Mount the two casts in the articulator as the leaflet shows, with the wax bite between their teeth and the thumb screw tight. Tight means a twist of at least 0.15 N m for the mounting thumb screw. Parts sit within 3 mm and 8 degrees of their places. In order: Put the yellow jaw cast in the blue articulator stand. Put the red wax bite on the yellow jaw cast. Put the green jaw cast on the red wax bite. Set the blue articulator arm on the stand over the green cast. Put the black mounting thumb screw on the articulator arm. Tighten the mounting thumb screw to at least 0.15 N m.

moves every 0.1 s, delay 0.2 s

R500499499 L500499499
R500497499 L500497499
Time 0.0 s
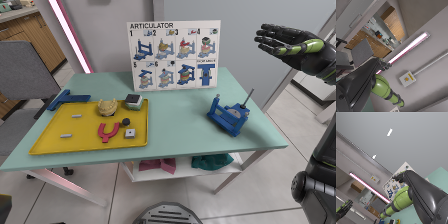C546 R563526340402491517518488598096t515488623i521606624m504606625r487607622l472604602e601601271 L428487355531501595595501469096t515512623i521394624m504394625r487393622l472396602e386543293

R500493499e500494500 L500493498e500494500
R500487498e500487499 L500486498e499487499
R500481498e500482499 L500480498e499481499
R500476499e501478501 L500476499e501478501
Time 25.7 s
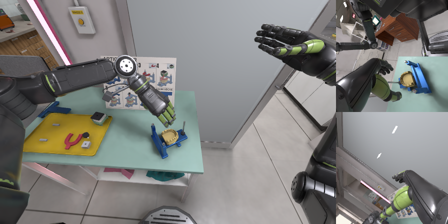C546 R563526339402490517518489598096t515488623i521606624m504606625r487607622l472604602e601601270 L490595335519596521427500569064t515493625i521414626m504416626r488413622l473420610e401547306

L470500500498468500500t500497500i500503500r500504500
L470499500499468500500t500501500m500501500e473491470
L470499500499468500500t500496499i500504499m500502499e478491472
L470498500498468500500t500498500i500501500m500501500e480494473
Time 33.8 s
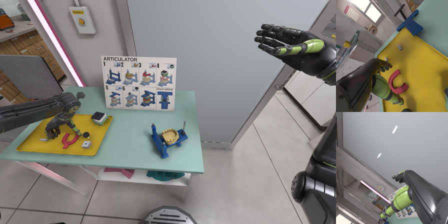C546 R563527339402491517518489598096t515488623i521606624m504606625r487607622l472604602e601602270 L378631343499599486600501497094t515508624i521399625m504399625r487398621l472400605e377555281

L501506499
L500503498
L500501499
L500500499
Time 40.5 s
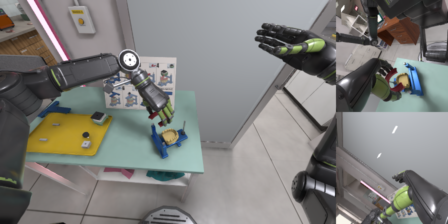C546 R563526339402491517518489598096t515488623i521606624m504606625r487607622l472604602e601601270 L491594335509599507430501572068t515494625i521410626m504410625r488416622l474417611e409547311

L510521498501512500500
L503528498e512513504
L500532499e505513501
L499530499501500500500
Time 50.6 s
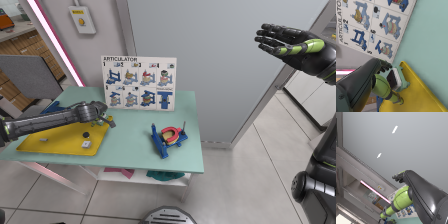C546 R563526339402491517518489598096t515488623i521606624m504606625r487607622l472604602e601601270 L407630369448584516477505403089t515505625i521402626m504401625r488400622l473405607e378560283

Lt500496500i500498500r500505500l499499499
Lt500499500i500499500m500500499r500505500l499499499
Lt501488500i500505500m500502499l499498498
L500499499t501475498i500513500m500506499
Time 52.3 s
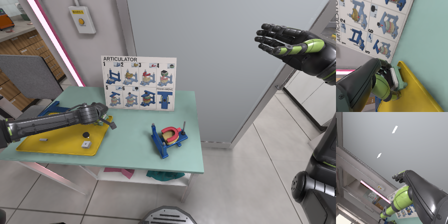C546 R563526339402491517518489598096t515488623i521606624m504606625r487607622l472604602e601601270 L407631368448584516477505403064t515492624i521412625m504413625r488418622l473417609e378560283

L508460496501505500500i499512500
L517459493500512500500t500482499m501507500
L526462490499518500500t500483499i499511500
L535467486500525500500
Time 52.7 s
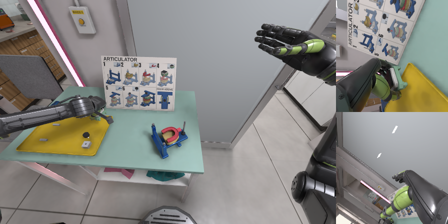C546 R563527339402491517518489598096t515488623i521606624m504606625r487607622l472604602e601602270 L408618368449584519474506404064t516492624i521412625m503414625r488418622l473417609e376555280

L542472483500530500500t500482499m501507499
L544475482500532500500
L544478483500532500500
L545482483500533499500
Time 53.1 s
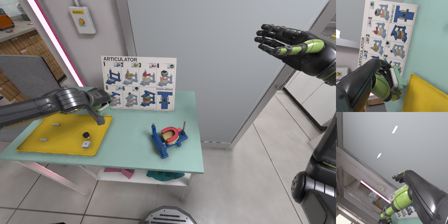C546 R563527339402491517518489598096t515488623i521606624m504606625r487607622l472604602e601602270 L423604363458584535441505419064t516493624i521412625m504414626r488418622l473417609e373551275

Re500500500 L545485483500533499500t500481499e502491504
L544488484500533499500
L544492485500533500500t500480498i499512500
L544496485499533500500
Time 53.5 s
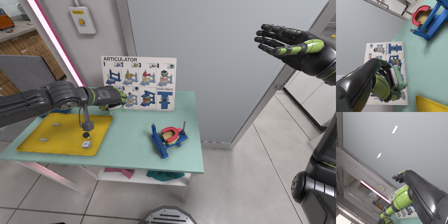C546 R563527339402491517518489598096t515488623i521606624m504606625r487607622l472604602e601602270 L443597356479584550410504456064t516493625i521412625m504414626r488418622l473417609e372549273

L544497485499533499500t500479498
L544498485500533499500
L544499486500532500500
L544500486500532500500
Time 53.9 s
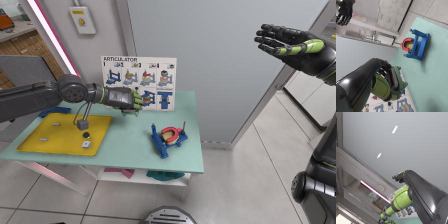C546 R563527339402491517518489598096t515488623i521606624m504606625r487607622l472604602e601602270 L463595349506584553400504505064t516492625i521412626m504413626r488419622l473417609e376547281

L544500486500533500500e530506535
L544499486500533500500
L543499486500532500500
L538504488500528500500
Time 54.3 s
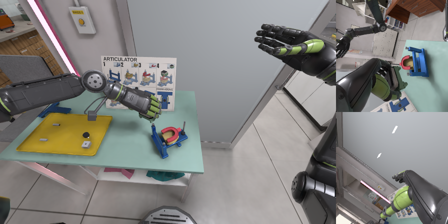C546 R563526339402491517518489598096t515488623i521606624m504606625r487607622l472604602e601601270 L483595343530585544414504552064t515492625i521412626m504413626r488419622l473417609e386549294

L531511490500523500500
L520518493500515500500
L511524495500509500500e518511510
L503526497
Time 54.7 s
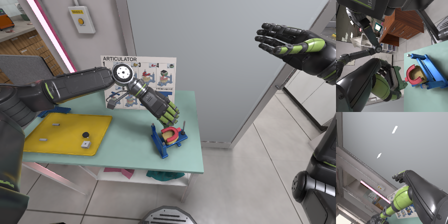C546 R563526339402491517518489598096t515488623i521606624m504606625r487607622l472604602e601601270 L499597337545585527443504582064t515492625i521412626m504413626r488419622l473417609e402554307

L500525498
L498519499
L499511499
L499504499
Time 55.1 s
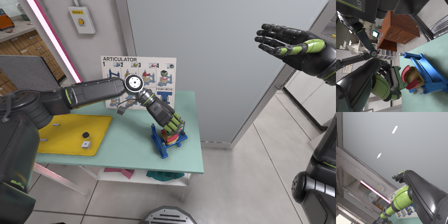C546 R563527339402491517518489598096t515488623i521606624m504606625r487607622l472604602e601601270 L503608336547585523450504587064t515492625i521412626m504413626r488419622l473417609e406560309

hold
hold
hold
hold
L499498499500501500500
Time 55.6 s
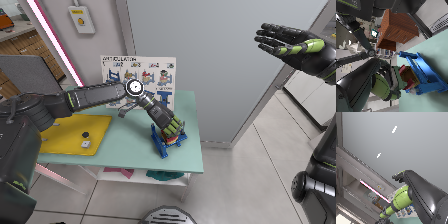C546 R563527339402491517518489598096t515488623i521606624m504606625r487607622l472604602e601601270 L503612336547585523450504587064t515492625i521412626m504413626r488419622l473417609e406562309

L498498499
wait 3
Lt499479498i499513499m501508499
hold
hold
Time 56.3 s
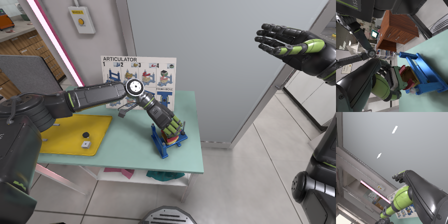C546 R563527339402491517518489598096t515488623i521606624m504606625r487607622l472604602e601601270 L502612336548585523451504587064t515492625i521412626m504413626r488419622l473417609e406562309

L499499499501499500500
L499501498501499499500t500481498
L498503497501499497500
L498503497502499497500
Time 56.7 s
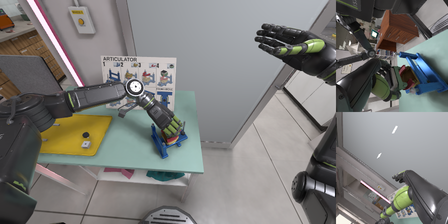C546 R563527339402491517518489598096t515488623i521606624m504606625r487607622l472604602e601601270 L502612336547585523450504587064t514492625i521412625m504413626r488418622l473417609e406562309

L498502498t500481498i499511500m501507499
L498502498
L499503498t501482499
L500503499
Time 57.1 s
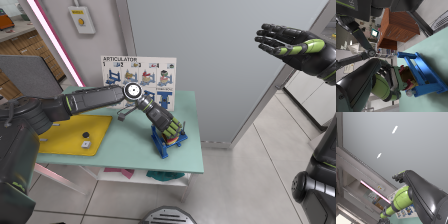C546 R563527339402491517518489598096t515488623i521606624m504606625r487607622l472604602e601601270 L502613335550583526449504586064t514492624i521413625m504414626r488419622l473417609e404563307

L500502499
L499502499
hold
L499501499
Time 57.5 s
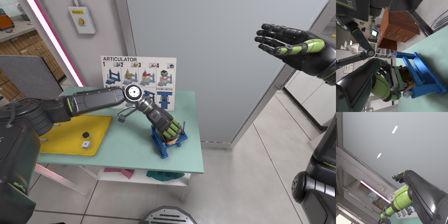C546 R563527339402491517518489598096t515488623i521606624m504606625r487607622l472604602e601601270 L502615335550583526449504586064t515493624i521412625m504414625r488419622l473417609e405564307

L499501499500500500500t501480498
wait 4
Lt501482499
hold
hold
L499501499500499501500
L498500499500498502500
L498501499500498503500e500493501
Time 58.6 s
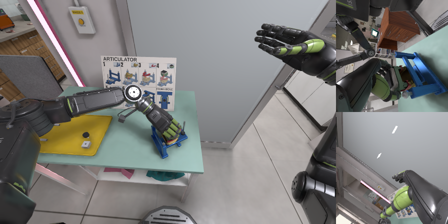C546 R563527339402491517518489598096t515488623i521606624m504606625r487607622l472604602e601601270 L502615335550583525449504586065t515493624i521412625m504413625r488419622l473417609e404565307

L498503499t501481499i499512500
L498504499501499501500
hold
Lt502480498
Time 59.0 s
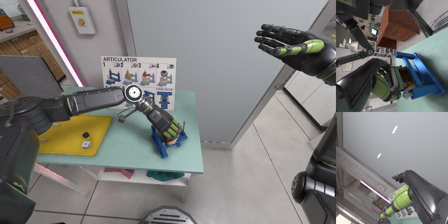C546 R563527339402491517518489598096t515488623i521606624m504606625r487607622l472604602e601602270 L502616335548584526447503585065t515492624i521412625m504413625r488419622l473417609e404563308

hold
Lt503479498i500513500m501508500
hold
hold
Lt502480498m501509499
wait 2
L498503499500500502500
L497503500500499503500
L497503500501498503500
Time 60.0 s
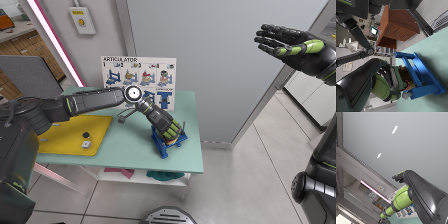C546 R563527339402490517518489598096t515488623i521606624m504606625r487607622l472604602e601602270 L502616335548584527447503585064t514492624i520412625m504413626r488419622l473417609e404563308

L497504499501499503500
L497505500
L497505500
hold
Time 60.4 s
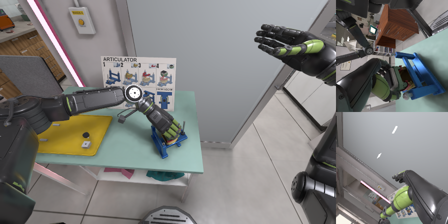C546 R563527339402490517518489598096t515488623i521606624m504606625r487607622l472604602e601602270 L502616335545585528446501584064t514492624i520412625m503413625r488419622l473417609e404562308

Lt503481498
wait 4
Lt504482499i500512500m501508500
hold
Lt504483499m501508499
hold
Lt502491500i500506500m501504500
L497501499t500499500i500500501m500500501
L497500499t500502500i500498500m500498500r500498500l500498500
Lt500504500i500496500m500496500r500495500l500495500
L498498499t501512500i500491500m500490500r500485500l500487497
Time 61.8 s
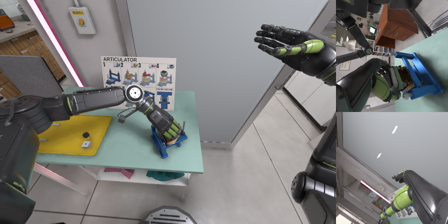C546 R563527339402490517518489598096t515488623i521606624m504606625r487607622l472604602e601602270 L501616336544585528446501584066t514492624i520411625m503412626r488418622l473417609e405562308

L499494499t501513500i501491500m501487499r500485500l500486496
L499487499t501509500i501495500m501493499r500488500
L500479499t501503500i501500500m501499499
L500471499m500502500e499487501
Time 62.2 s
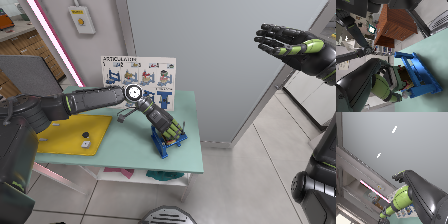C546 R563527339402491517518489598096t515488623i521606624m504606625r487607622l472604602e601602270 L501616335544585528446500584087t514503624i520401626m503401626r488405622l472405607e405562308

L500465499t500499500e499483501
L500463499e498481500
L500463499e500482501
L500469499e500486500
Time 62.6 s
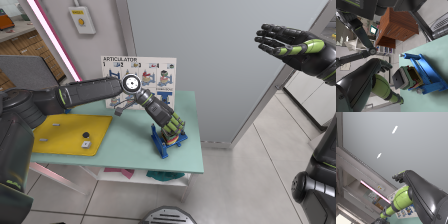C546 R563527339402491517518489598096t515488623i521606624m504606625r487607622l472604602e601602270 L501604335544585528446500584090t515506624i521401626m504400625r488400622l472401605e404556308

L500479499e502491501
L499488499
L499495499
L499498499500500499500
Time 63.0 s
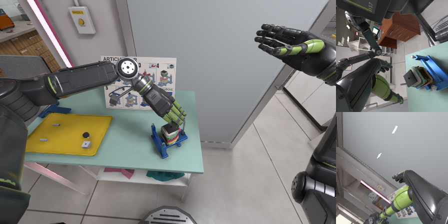C546 R563526339402490517518488598096t515488623i521606624m504606625r487607622l472604602e601601270 L501591335544585528446500584090t515506624i521401626m504400625r488400622l472401605e404549308

hold
hold
B500503500
B500510500
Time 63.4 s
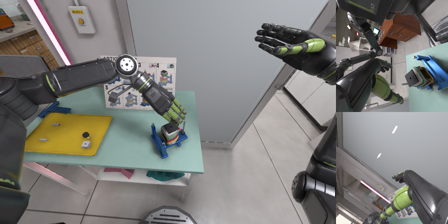C546 R563526339402491517518489598096t515488623i521606624m504606625r487607622l472604602e601601270 L501590335544585528446501584090t515506624i521401626m504400625r488400622l472401605e403549308

B500521500
B500532499
B501542499
B501550499
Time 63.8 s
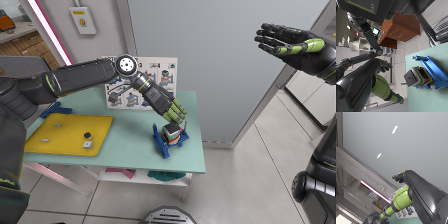C546 R563527339402490517518489598096t515488623i521606624m504606625r487607622l472604602e599601271 L500590335544585528446500584090t515506624i521401626m504400625r488400622l472401605e401549308

B501556499
B500560499
B500561499
B500561499
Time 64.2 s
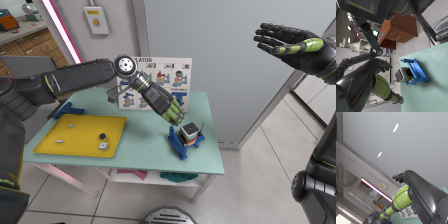C546 R562526339402491517518489598096t515488623i521606624m504606625r487607622l472604602e600601271 L501590335544585528446501584090t515506624i521401626m504400625r488400622l472401605e403549308

B501558500
B501554500
B500547499
B500539499
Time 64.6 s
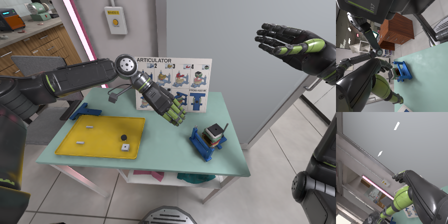C546 R563526339402491517518488598096t515488623i521606624m504606625r487607622l472604602e602601270 L501590335544585528446501584090t515506624i521401626m504400625r488400622l472401605e404549308

B500530499
B500518500
B500507500
hold
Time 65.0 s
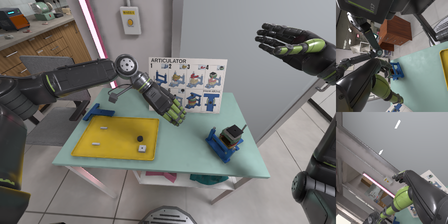C546 R563526339402491517518488598096t515488623i521606624m504606625r487607622l472604602e603601270 L502590335545585528446501584090t515506624i521401626m504400625r488400622l472401605e405549308

hold
hold
L497499499
hold
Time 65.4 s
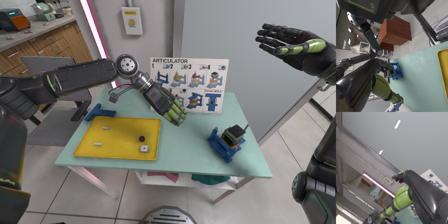C546 R563527339402490517518489598096t515488623i521606624m504606625r487607622l472604602e601601270 L501590335544585528446500584090t515506624i521401626m504400625r488400622l472401605e403549308

hold
hold
hold
L495499501500497500500t500494500i500505500m500506500r500504499l500505502
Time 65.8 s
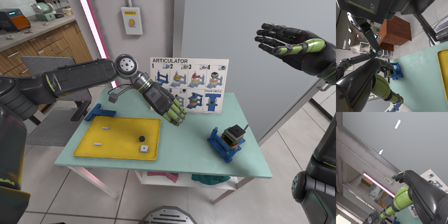C546 R563526339402491517518489598096t515488623i521606624m504606625r487607622l472604602e601601270 L501590335544585528446501584090t515506624i521401626m504400625r488400622l472401605e404549308

L487499504499492501500t500488500i500511500m500512500r500510499l500510504
L476499508498486502500t500489500i500511500m500512500r500511500
L468498511498481502500t500497500i500501500m500501500r500506500l500503501
L460498515497475502500t500486500i500506500m500503500r500504500l500502501e473492478
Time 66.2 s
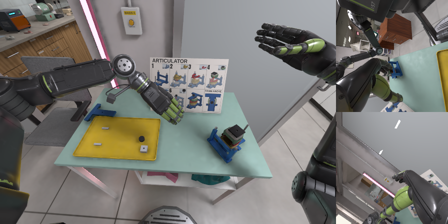C546 R563526339402490517518489598096t515488623i521606624m504606625r487607622l472604602e601601270 L499590336542586530441501581078t515499625i521407626m504407625r488405621l472406607e401549306

L454498518496471502500t500496500i500502500m500502500e471490474
L452499519495470502500t501488500i500507500m500506500e474491474
L451499520495469502500t500505500i500499500m500501500
L451500521495469502500
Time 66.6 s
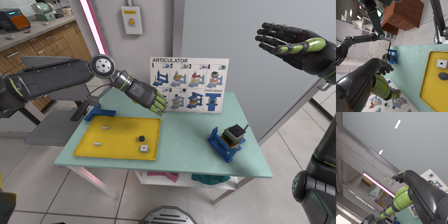C546 R563526339402491517518489598096t515488623i521606624m504606625r487607622l472604602e601601270 L482589344527588538416502555059t515487625i521414626m504413625r488412621l472410609e390546297

L452498521495469501500
L452500521495469500500
L451502521495469500500e489495483
L451504521495469500500
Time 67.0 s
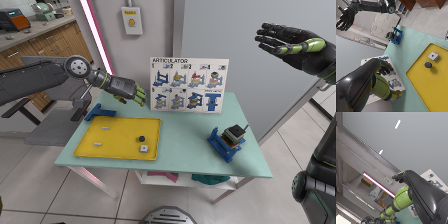C546 R563526339402491517518489598096t515488623i521606624m504606625r487607622l472604602e601601271 L460590354506592539401502511062t515491625i521414626m504414625r488413621l472411609e381544287

L452506522496469499500
L452510521496470498500
L451512521496470497500
L450515522496469497500
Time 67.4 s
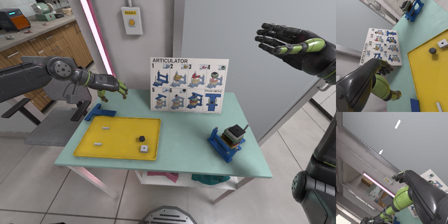C546 R563526339402491517518489598096t515488623i521606624m504606625r487607622l472604602e601601271 L439592364491595531407502464063t515492625i521414626m504414625r488413621l472411609e376543280

L450517522496469497500e501501502
L451519521497469497500e503499505
L451521522498469496500
L453523520499471496500
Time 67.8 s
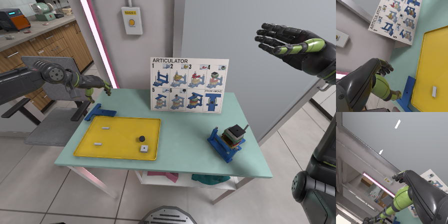C546 R563526339402491517518489598096t515488623i521606624m504606625r487607622l472604602e601601270 L417599373484597518433503426063t515492625i521414626m504414625r488413621l472411609e376545279

L457525518499473497500
L466527515499479497500
L476528511500485498500
L487526505500491500500
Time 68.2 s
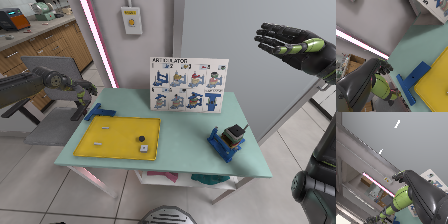C546 R563526339402491517518489598096t515488623i521606624m504606625r487607622l472604602e601601270 L396609383484598508471503404063t515492625i521414626m504414625r488413621l472411609e378547283

L495523501500496500500e507506509
L500517499
L501510499
L501504499
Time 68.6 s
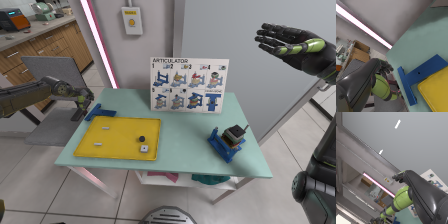C546 R563526339402491517518489598096t515488623i521606624m504606625r487607622l472604602e602601270 L389621386486599504487503401063t515492625i521414626m504414625r488413621l472411609e381551287

hold
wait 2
L501499499
L502499499
L502499499
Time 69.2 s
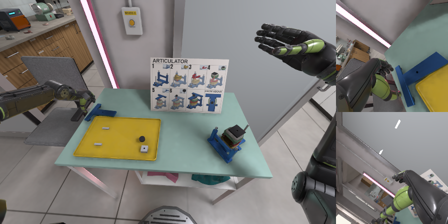C546 R563527339402491517518489598096t515488623i521606624m504606625r487607622l472604602e601601270 L389624386486599505487503401063t515492625i521414626m504414625r488413621l472411609e381552288

L502499499
hold
hold
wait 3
L501502498
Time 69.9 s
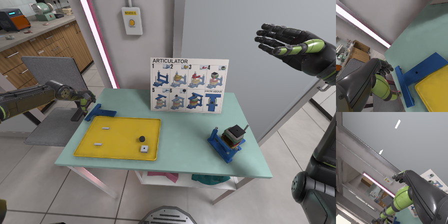C546 R563527339402491517518489598096t515488623i521606624m504606625r487607622l472604602e601601270 L389624386486599505487503401063t515492625i521414626m504414625r488413621l472411609e382552288

L502506497
L502510496
L502512497499500500500
L502511497
L502508498
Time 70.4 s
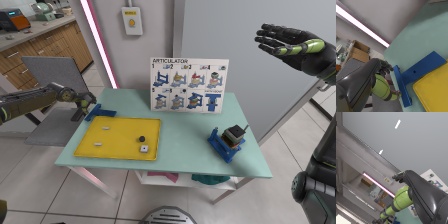C546 R563527339402491517518489598096t515488623i521606624m504606625r487607622l472604602e601601270 L390627385486599505487503401063t515492625i521414626m504414625r488413621l472411609e382553288

L500504499
L500503499
hold
hold
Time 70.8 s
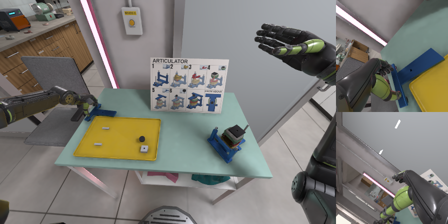C546 R563527339402491517518489598096t515488623i521606624m504606625r487607622l472604602e601601270 L390631385486599504487502401064t515493625i521414626m504414625r488413621l472411609e382554289

Li500499500
Lt501495500i500501500m500501500
Lt501491500i500503500m500503500
L500503499500502501500
L500503502500503501500m500501500
L502504505500505500500t502496500i500503500
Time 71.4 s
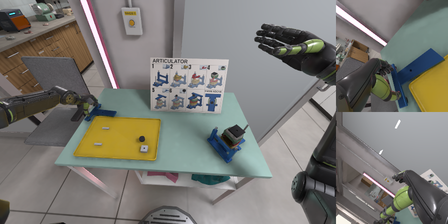C546 R563527339402491517518489598096t515488623i521606624m504606625r487607622l472604602e601602271 L390631386486599504487502401063t514492625i521414626m504415625r488413621l472411609e383555290

L503504507500508500500t501500500i501500500m500499500
L504504508500509500500t501501500i501498500
L505504508500508500500t501502500i501497500m500499500
L506504508500508500500i501496500m500499500
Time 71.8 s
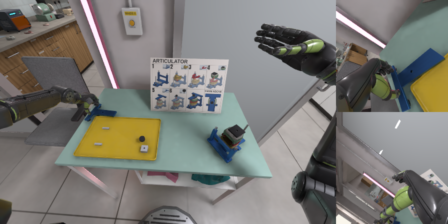C546 R563527339402491517518488598096t515488623i521606624m504606625r487607622l472604602e601602271 L391631388486599505479502402056t514488625i520419626m504416625r488413621l472411609e384556292

L505503508500508501500t501500500
L504502506500507500500t502497500i500498500m500499500
L503500504500505500500
L502495501t502498500i500498500m500499500
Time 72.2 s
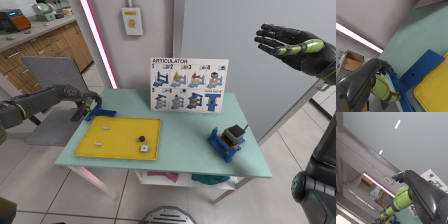C546 R563527339402491517518489598096t515488623i521606624m504606625r487607622l472604602e601601271 L393632392486599506468502405064t513495624i521416625m504415625r488413621l472411609e387560295

L503490498501501499500t502495500i500502500m500502500r500503500l500503500
L508488494501502499500t501495500i500503500
L514491491500503498500t501489500i500507500m500504500
L519494489499503497500t500496500i500501500m500501500e496491497
